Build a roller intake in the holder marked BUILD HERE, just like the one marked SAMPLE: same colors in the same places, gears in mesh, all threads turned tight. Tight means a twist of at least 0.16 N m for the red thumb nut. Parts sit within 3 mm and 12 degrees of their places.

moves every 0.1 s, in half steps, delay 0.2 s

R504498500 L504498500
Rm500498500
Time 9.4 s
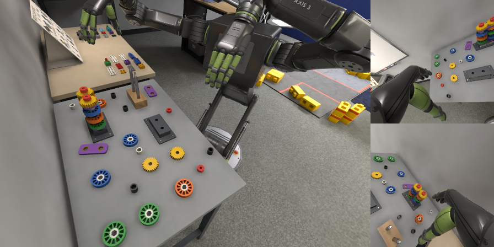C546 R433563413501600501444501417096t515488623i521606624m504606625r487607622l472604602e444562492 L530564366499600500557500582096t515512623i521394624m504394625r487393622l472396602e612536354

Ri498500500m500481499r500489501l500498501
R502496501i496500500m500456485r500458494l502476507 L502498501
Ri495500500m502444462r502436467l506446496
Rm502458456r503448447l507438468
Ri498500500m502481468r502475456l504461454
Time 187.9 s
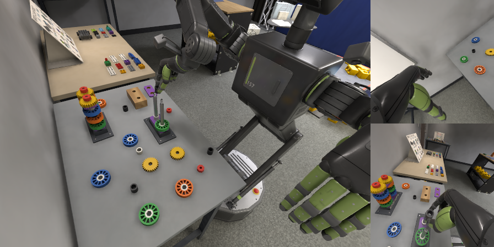C546 R483590379461591488469499595009t515528624i515561626m506544568r490540560l480539554e502523431 L556564278499600500584501554096t515512623i521394624m504394625r487393622l472396602e638558276

hold
hold
R500500504
hold
R500498504
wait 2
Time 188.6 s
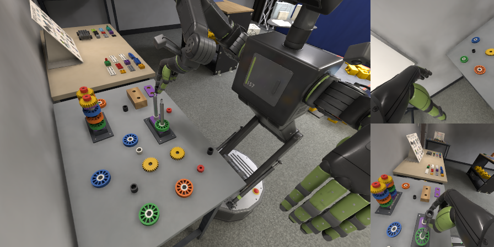C546 R483590379461591488468500595009t515528624i515561626m506544568r490540560l480539554e502523431 L556564278499600500584501554096t515512623i521394624m504394625r487393622l472396602e638558276

R509502485500498500500e514492478
R520508468e517492461
R519516472500498500500e509502463
R512526484
R505530496
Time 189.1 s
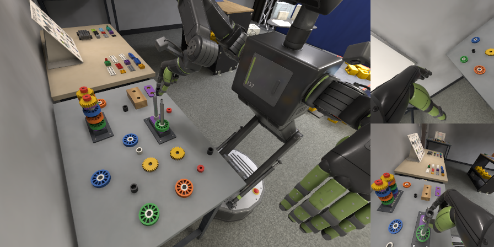C546 R485591376461591487468499595009t515528624i515561626m506544568r490540560l480539554e504522427 L556564278499600500584501554096t515512623i521394624m504394625r487393622l472396602e638558276

R500530500
R499530502
R502534501
R502548501
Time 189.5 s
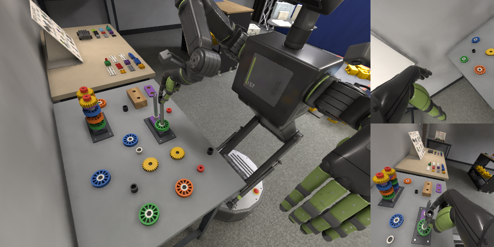C546 R486597373462591487467499594009t515528624i515561626m506544568r490540560l480539554e503524423 L556564278499600500584501554096t515512623i521394624m504394625r487393622l472396602e638558276

R500564500
R500578500
R500582500
R500568500e480548479
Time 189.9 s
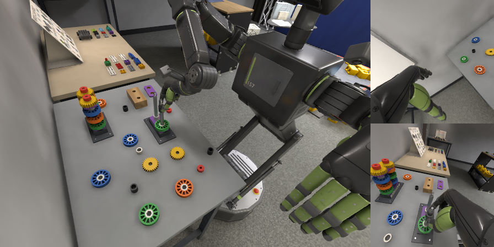C546 R486608372462591487467499594009t515528624i515561626m506544568r490540560l480539554e501530419 L556564278499600500584501554096t515512623i521394624m504394625r487393622l472396602e638558276

R500546500e480544490
R501522503e488526497
R501506503
hold
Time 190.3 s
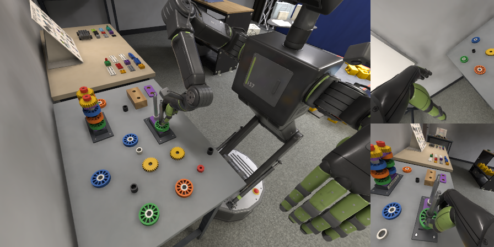C546 R486623372462591487467499594009t515528624i515561626m506544568r490540560l480539554e497540414 L556564278499600500584501554096t515512623i521394624m504394625r487393622l472396602e638558276

hold
Rt501506499i501494499
Rt500502500i500498500
Rt500499500i500501500
R501498503t500497500i500503500
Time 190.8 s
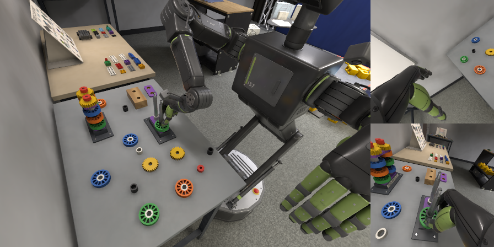C546 R486624372462591487467500594009t516528625i515562626m506544568r490540560l480539554e496541414 L556564278499600500584501554096t515512623i521394624m504394625r487393622l472396602e638558276

Rt500495499i500505499
Rt500483500i500519499m500500502r500500502l500500502
Rt500485500i500519499m500499504r500501504
Rt500490500i500514500l499501504
Ri500504500m500500504r499501503l500500503
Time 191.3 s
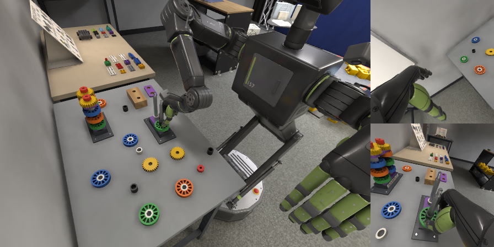C546 R486624372462591487467500594019t515522624i515568626m506544568r490540560l480539554e496541414 L556564278499600500584501554096t515512623i521394624m504394625r487393622l472396602e638558276

Rl500500503
R501494503r500500502
R501476503m500500501
R500454504
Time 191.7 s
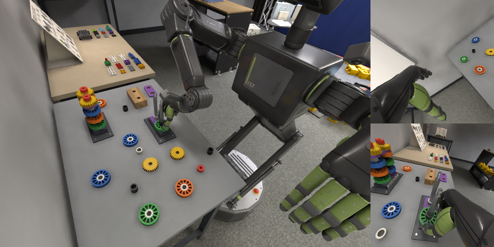C546 R486624372462591487467500594036t515512624i515582625m506543573r490541565l479539559e496541414 L556564278499600500584501554096t515512623i521394624m504394625r487393622l472396602e638558276

R500428504
R501410503
R499404502
R499408502e529446522
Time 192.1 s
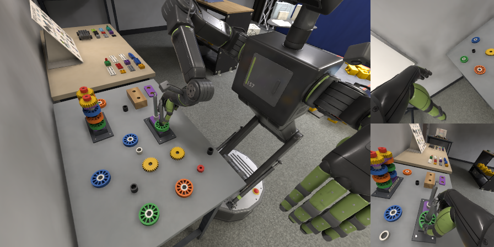C546 R486615372462591487467500594036t515512624i515582625m506543574r490541566l479539559e497536417 L556564278499600500584501554096t515512623i521394624m504394625r487393622l472396602e638558276

R496428500500498500500e535446512
R493452493500492500500e525466506
R481480481500484500500
R468500468499476502500
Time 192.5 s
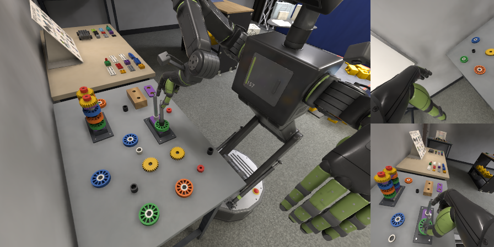C546 R486596372462591486466500594036t515512624i515582625m506543574r490541566l479539559e503524422 L556564278499600500584501554096t515512623i521394624m504394625r487393622l472396602e638558276

R457514459499470502500
R452518452500466500500
R452520452500464500500e478532494
R452522452499462502500
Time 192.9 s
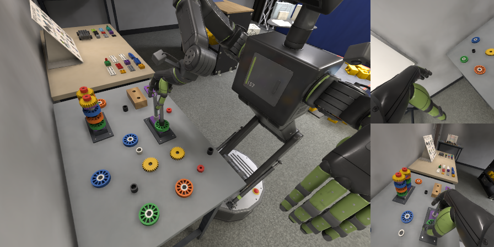C546 R479595364465591480451500587036t515512624i515582625m506543574r490541566l479539559e503525422 L556564278499600500584501554096t515512623i521394624m504394625r487393622l472396602e638558276

R452524452499462502500
R450524451497462501500
R450524451498462499500
R452526452498464499500
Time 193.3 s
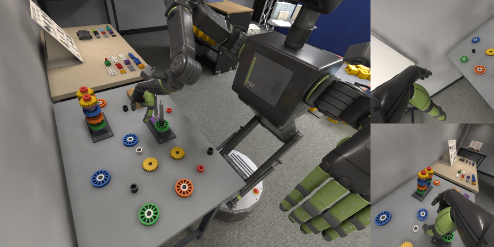C546 R469600353472592472429499570036t515512624i515582625m506543574r490541566l479539559e499532420 L556564278499600500584501554096t515512623i521394624m504394625r487393622l472396602e638558276

R453528450497464501500
R452528452499462502500
R454530453499462502500
R454534453497464501500
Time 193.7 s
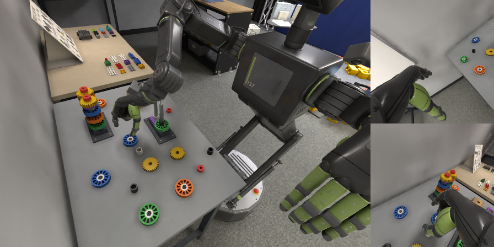C546 R458606341482592465412501548036t515512624i515582625m506543574r490541566l479539559e495539419 L556564278499600500584501554096t515512623i521394624m504394625r487393622l472396602e638558276

R456538454497464501500
R456540457497462501500
R461544460497464501500
R469548467497468501500
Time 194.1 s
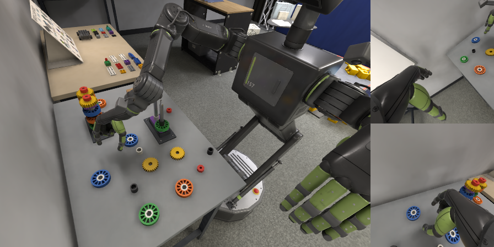C546 R449614330492592461402501522036t515512624i515582625m506543574r490541566l479539559e492548416 L556564278499600500584501554096t515512623i521394624m504394625r487393622l472396602e638558276

R479546477497474501500
R487538487497482501500
R494526494
R498516499500498500500
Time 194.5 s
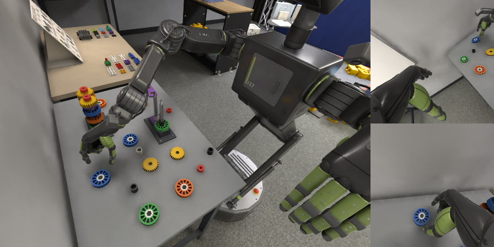C546 R442625322502592460400501497036t515512624i515582625m506543574r490541566l479539559e490560413 L556564278499600500584501554096t515512623i521394624m504394625r487393622l472396602e639558276

hold
hold
hold
R502518489t500491500i500509500
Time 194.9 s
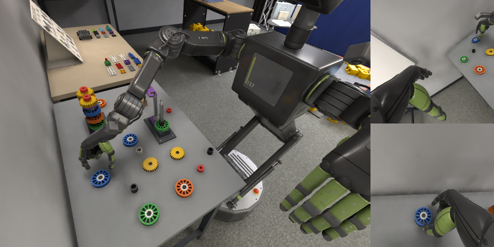C546 R441629321503592460400501493036t515512624i515582625m506543574r490541566l479539559e490563412 L556564278499600500584501554096t515512623i521394624m504394625r487393622l472396602e639558276

R502536478
R503542480
R501536491499502502500
R501522498
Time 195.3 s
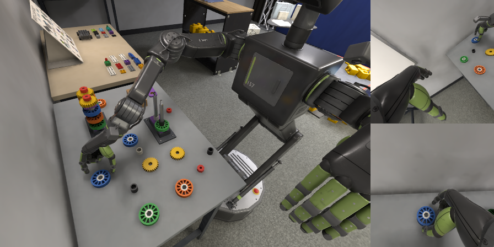C546 R441633318504591460400501493045t515506624i515588626m506543574r490541566l479539559e491567409 L556564278499600500584501554096t515512623i521394624m504394625r487393622l472396602e639558276

R501506503
hold
hold
Rt500506500i500495500
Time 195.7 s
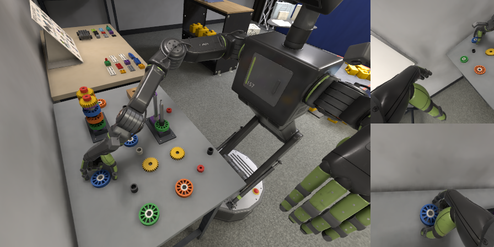C546 R441639316503591459400500494049t515503624i515590625m506543574r490541566l479539559e493570406 L556564278499600500584501554096t515512623i521394624m504394625r487393622l472396602e638558276

hold
Ri500495500
Rt500505500i500495500
Rt500505500i500495500
